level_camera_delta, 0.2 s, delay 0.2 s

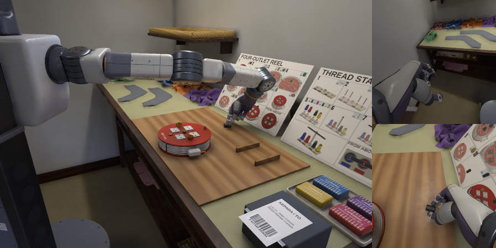R 180 397 946, -45 83 -33, -7 34 94, 8, tips 15 31 124, 16 64 125, 6 44 74, -10 40 66, -21 39 60. L -855 195 1250, 34 93 -16, -39 -2 -92, 27, tips 15 -14 124, 21 -77 125, 6 -34 76, -9 -32 67, -20 -34 61. Base. Camera 1225, 0 39 92, 100 0 0

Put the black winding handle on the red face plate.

R500500500500500500492t501506498i501492498m500500500r500500499l500500499 L500500500500500500499t500500500i500500500m500500500r500500500l501500501 B500500500
